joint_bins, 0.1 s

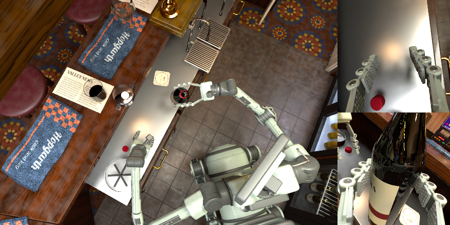R joints 53 3 -37 100 -108 59 -34, 544 222 216, 15 97 -17, 96 -10 27, 71. L joints -45 67 68 126 -88 83 -23, 424 430 76, 51 -20 -84, -59 -79 -17, 60. Torso joints 272. Camera 224 349 1273, 23 -6 -97, -27 -96 -1

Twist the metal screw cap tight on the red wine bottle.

128 128 128 128 128 128 128 136 126 134 130 122 126 140 127 133 128
